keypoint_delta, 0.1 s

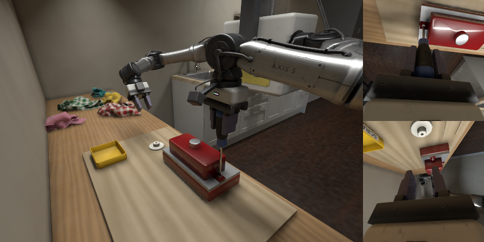R -168 253 751, 38 74 -55, 82 0 57, 34. L 97 198 420, 0 100 0, -53 0 85, 29. Base. Camera 427, -1 40 92, 100 3 0

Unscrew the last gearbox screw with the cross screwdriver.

R500500500 L500502501507500468491500532
